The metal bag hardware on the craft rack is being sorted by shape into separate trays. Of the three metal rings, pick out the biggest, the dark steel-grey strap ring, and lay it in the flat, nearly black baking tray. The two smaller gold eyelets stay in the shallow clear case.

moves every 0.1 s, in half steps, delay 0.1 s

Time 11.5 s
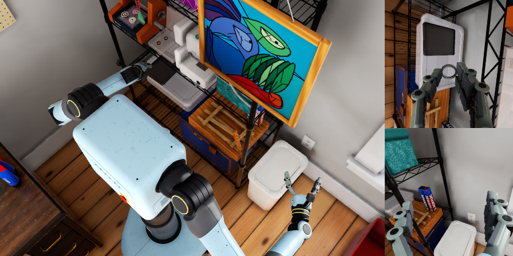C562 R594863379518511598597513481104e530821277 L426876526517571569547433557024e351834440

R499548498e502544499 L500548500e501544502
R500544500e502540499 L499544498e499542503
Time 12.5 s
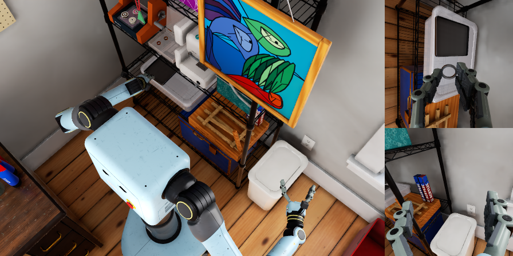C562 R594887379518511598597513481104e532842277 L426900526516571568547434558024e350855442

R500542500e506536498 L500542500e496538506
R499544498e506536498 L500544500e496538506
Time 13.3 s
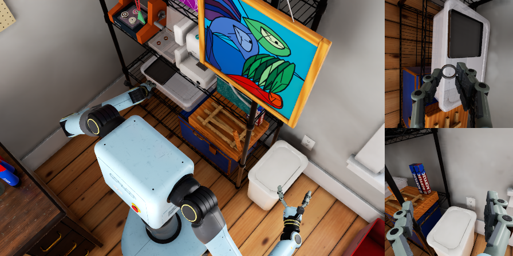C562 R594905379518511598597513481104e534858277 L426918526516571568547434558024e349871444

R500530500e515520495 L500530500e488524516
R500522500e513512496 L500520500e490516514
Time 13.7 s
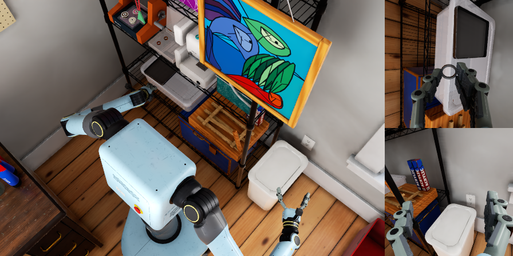C562 R594911379518511598597513481104e537862276 L426924526516571568547434558024e347876447

hold
hold
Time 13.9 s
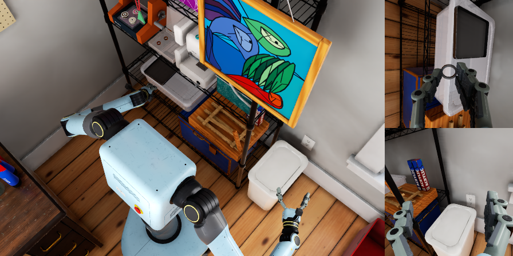C562 R594911380518511598597513481104e537863276 L426924526517571569547433557024e347876448

hold
hold
L510510537
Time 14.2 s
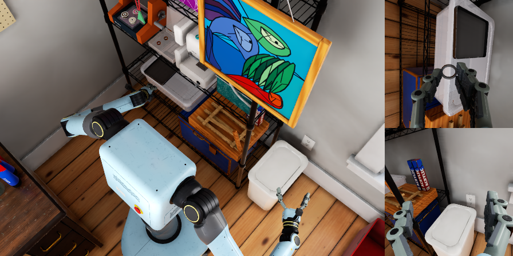C562 R594911379518511598597513481104e537863276 L426924526517570569547433557024e347876447

L519518574498498501500
L526522593496498501500
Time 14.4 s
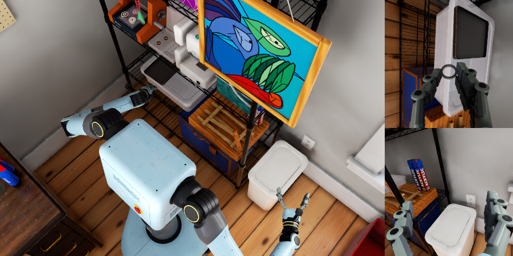C562 R594911379518510598597513481104e537863276 L427925529516570569547433557024e349878448

L526520593497500503500
L526522595497500503500
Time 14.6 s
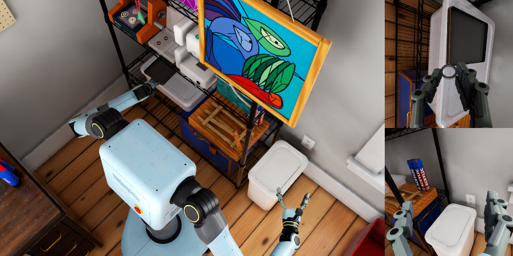C562 R594911380518511598597513481104e537863276 L429927538516572568547434559024e357883451

L527524596492498502500
L524524593483498506500
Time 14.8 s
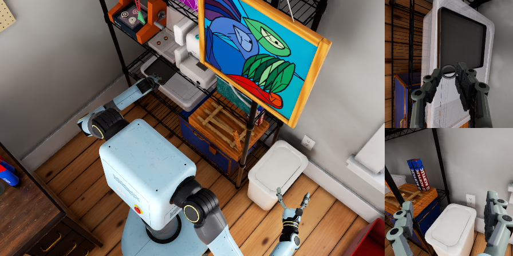C562 R594911379518511598597513481104e537863276 L432929548515573567548436560024e366887454

L521524586473500507500
L517522566465500509500
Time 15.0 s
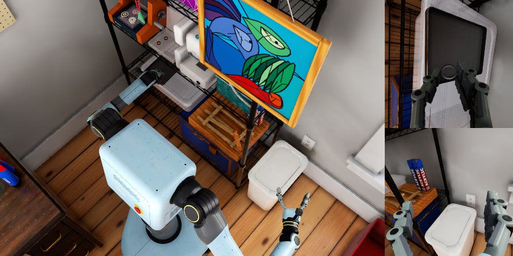C562 R594911379518511598597513481104e537863276 L435932558513577563548440563024e376888460

L512518549463500510500
L507516534463500508500
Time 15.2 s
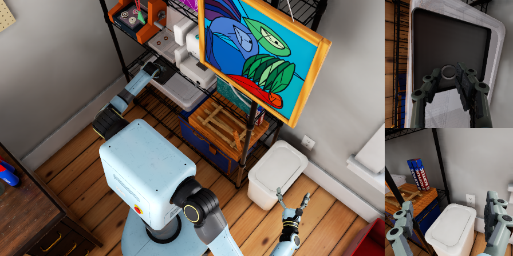C562 R594911380518511598597513481104e537863276 L436934566511584553550449570024e386887468

L504518524463500508500
L503520516463500508500
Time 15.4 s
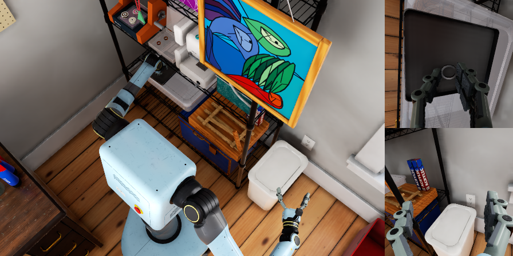C562 R594911379518511598597513481104e537863276 L437936570509591541552461576024e395883475

L503518510465500509500
L503510501477500505500
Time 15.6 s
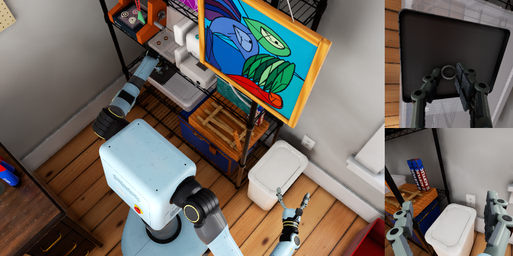C562 R594911379518511598597513481104e537863276 L438938572506596528553473581024e404878482

hold
hold
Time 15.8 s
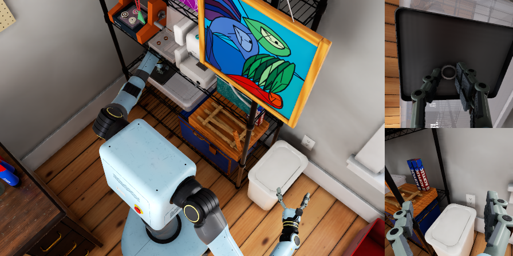C562 R594911380518511598597513481104e537863276 L438940572504598519553482583024e410872486

hold
hold
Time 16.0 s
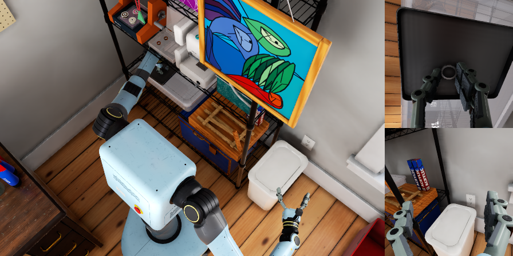C562 R594911379518511598597513481104e537863276 L438940572504598518553482583024e410871486

L500504500
L500508500
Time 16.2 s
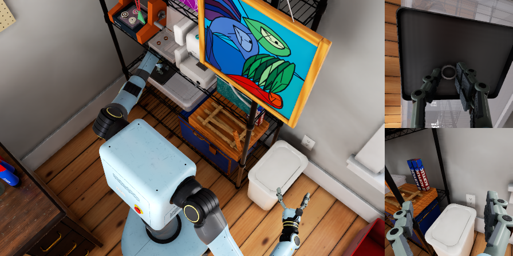C562 R594911379518511598597513481104e537863276 L438940572504598518553482583024e410872486

L500512500
L500510500
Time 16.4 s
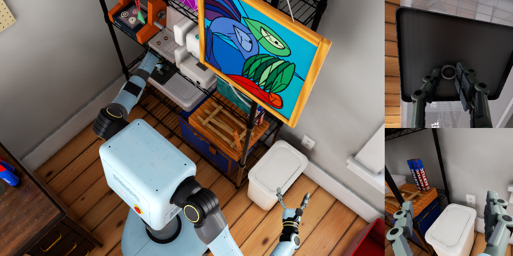C562 R594911379518511598597513481104e537863276 L438941572504598518553483583024e411871487

L499510498
L500510500
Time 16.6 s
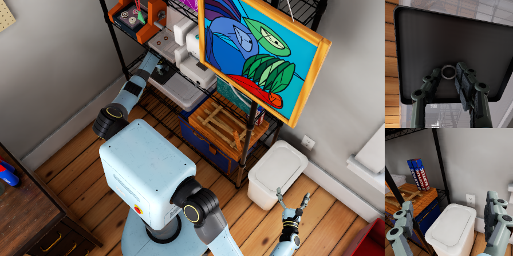C562 R594911379518511598597513481104e537863276 L438942572504598518553483583024e411871487

L499512498
L500498500
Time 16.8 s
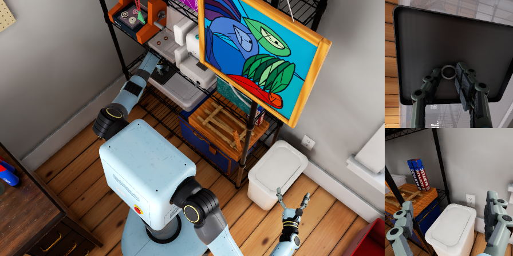C562 R594911379518511598597513481104e537863276 L438942572504598518553483583024e412871487

hold
hold
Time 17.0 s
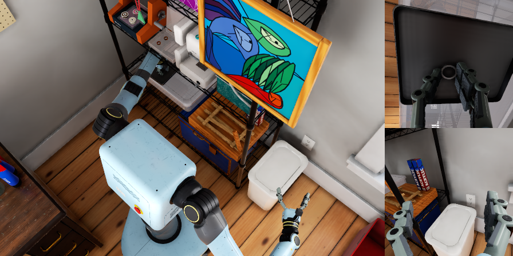C562 R594911379518511598597513481104e537863276 L438942572504598518553483583024e412871487

hold
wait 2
L499498498
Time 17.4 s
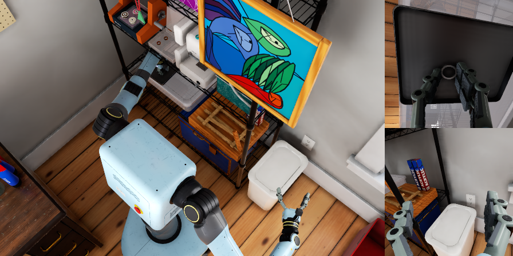C562 R594911379518511598597513481104e537863276 L438942572504598518553482583024e412871487

hold
L500498500
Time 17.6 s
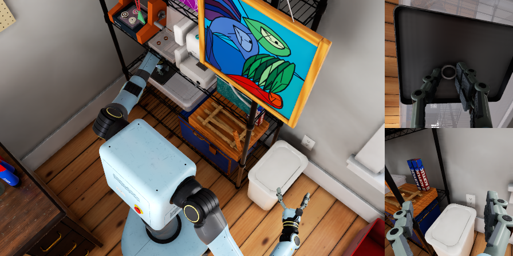C562 R594911379518511598597513481104e537863276 L438942572504598518553482583024e411871487

hold
L500498500
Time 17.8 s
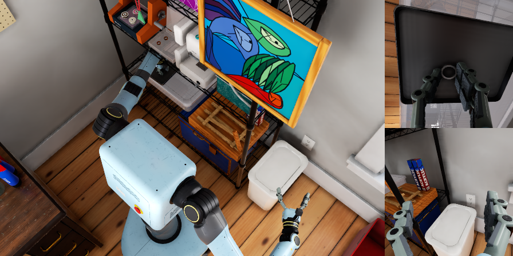C562 R594911379518511598597513481104e537863276 L438942572504598518553482583024e411871487

hold
L500498500500500500511
hold
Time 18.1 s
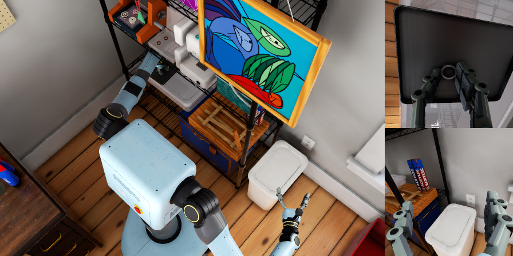C562 R594911379518511598597513481104e537863276 L438942572504598518553482583024e411871487

hold
hold
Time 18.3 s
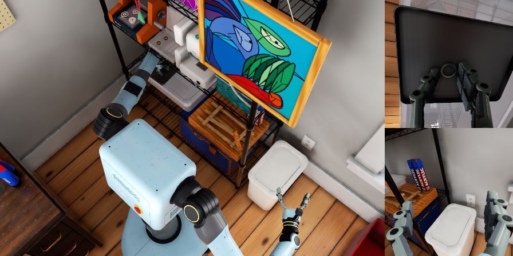C562 R594911379518511598597513481104e537863276 L438942572504598518553482583035e411871487

L498498501502500499509
L496484499510500499500
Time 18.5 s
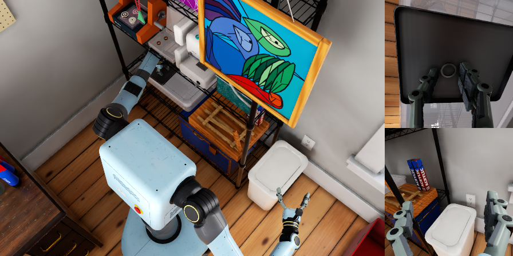C562 R594911379518511598597513481104e537863276 L438942572504598518553482583036e411871487

L492468496520498498500
L490466489528498495500
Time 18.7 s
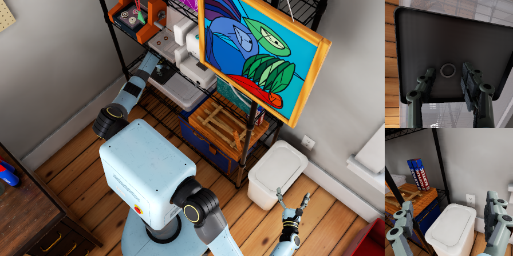C562 R594911379518511598597513481104e537863276 L438941572504598521553480582045e409873485

L489472485534500493500
L490478476537502492500
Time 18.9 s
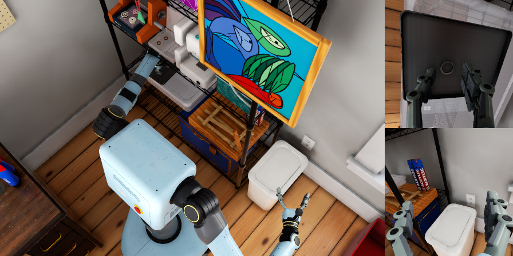C562 R594911379518511598597513481104e537863276 L437937571505595530552471581045e402879480

L490478468539502492500
L487478454539500492500
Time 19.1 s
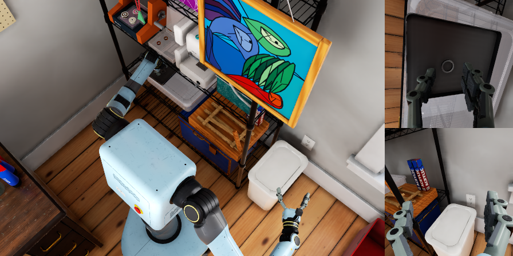C562 R594911379518511598597513481104e537863276 L436934569508590543552460576045e393884474

L485478442537500490500
L483476421531502492500
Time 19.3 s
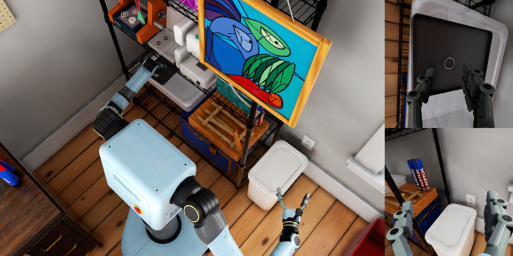C562 R594911379518511598597513481104e537863276 L435932564510583555550448569045e383887467

L480474406523502493500
L476476394513502494500
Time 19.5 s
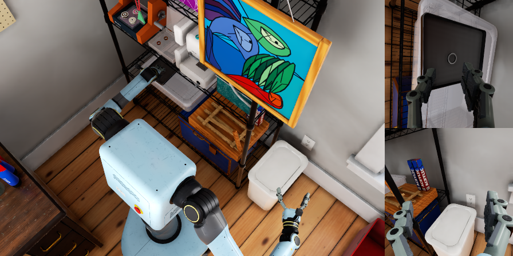C562 R594911379518511598597513481104e537863276 L433930557512576564549439563045e373888460

L476478392507502496500
L475480390503502497500
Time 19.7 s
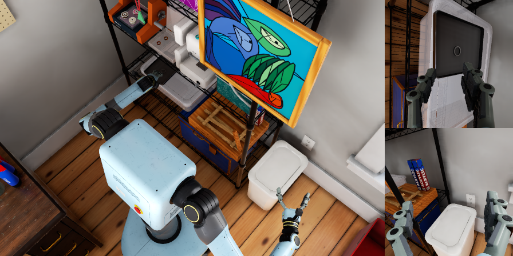C562 R594911379518511598597513481104e537863276 L431927546514572568548435559045e362885454

L478482398
L485488435499500498500
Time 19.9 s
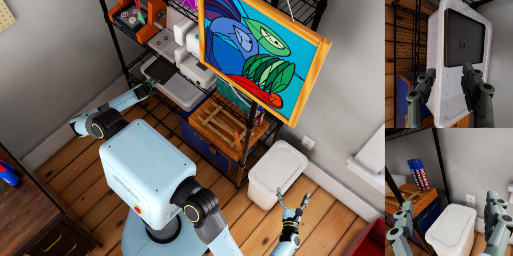C562 R594911379518511598597513481104e537863276 L428925535516570569547433557045e353881449

L494496475
hold
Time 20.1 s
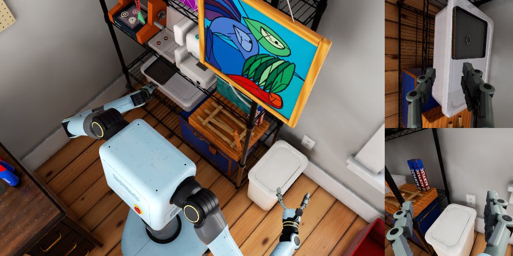C562 R594911379518510598597513481104e537863276 L426924527516570570547432557045e348877447

hold
hold
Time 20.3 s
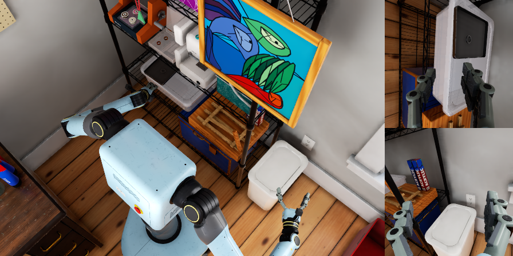C562 R594911379518511598597513481104e537863276 L426924526516570569547433557045e348877447

hold
L498498501
hold
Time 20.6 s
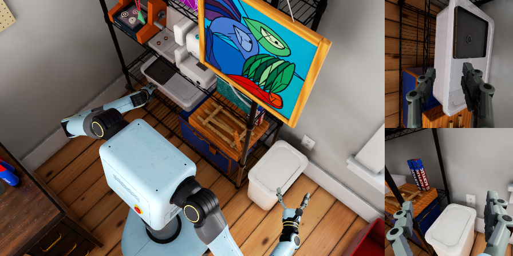C562 R594911379518511598597513481104e537863276 L426924526516570569547433557045e348877447

L498500501
hold
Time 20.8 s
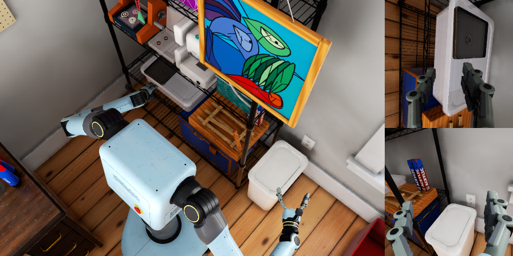C562 R594911379518511598597513481104e537863276 L426924526516570569547433557045e347877447

hold
hold
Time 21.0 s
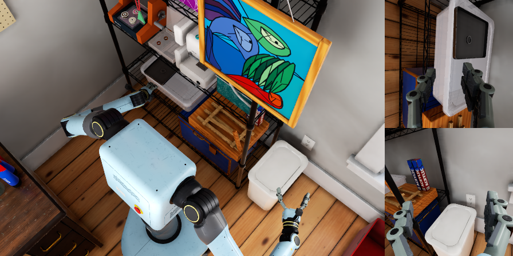C562 R594911379518511598597513481104e537863276 L426924526516570569547433557045e347876447

hold
hold
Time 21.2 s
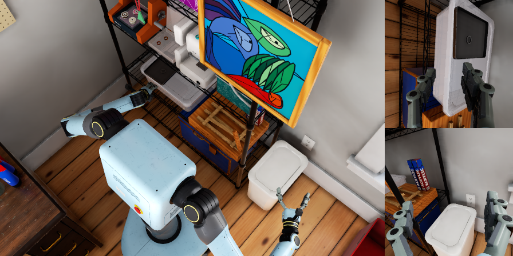C562 R594911379518511598597513481104e537863276 L426924526516570569547433557045e347876447

hold
hold
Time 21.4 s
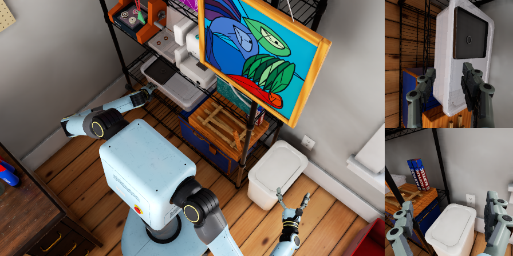C562 R594911379518511598597513481104e537863276 L426924526516570569547433557045e347876447

done
